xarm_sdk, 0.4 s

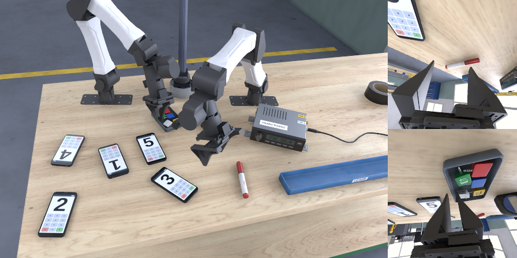R 209 -92 34, 38 21 -90, -49 87 0, 18. L 448 76 80, 32 35 -88, -73 68 0, 75. Camera 1097 -57 765, -74 8 -66, 6 100 6
right.set_servo_cartesian([209.4, -91.6, 33.8, -179.7, 26.0, -150.5])
right.set_gripper_position(203)
left.set_servo_cartesian([448.1, 76.3, 79.6, 179.7, 28.4, -133.3])
left.set_gripper_position(850)

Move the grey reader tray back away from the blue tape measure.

right.set_servo_cartesian([208.9, -92.0, 18.4, -179.6, 25.9, -150.4])
left.set_gripper_position(849)
